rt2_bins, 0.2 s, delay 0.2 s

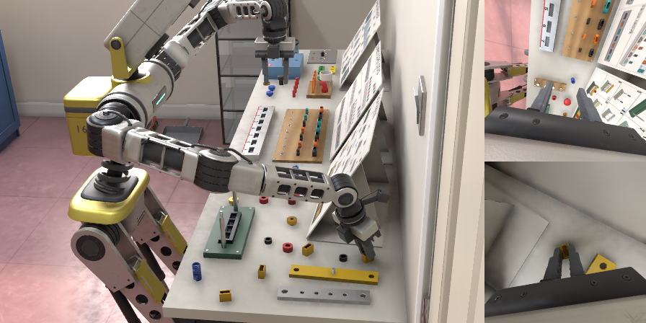R 654 -185 28, 28 24 -93, 66 -75 0, 14. L 372 291 288, 0 0 -100, 100 2 0, 47. Base. Camera 667 -1606 986, -19 87 -45, 98 19 -5

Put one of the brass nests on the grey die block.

0 128 128 139 128 128 128 255 128 128 128 128 128 128 146 128 128 128
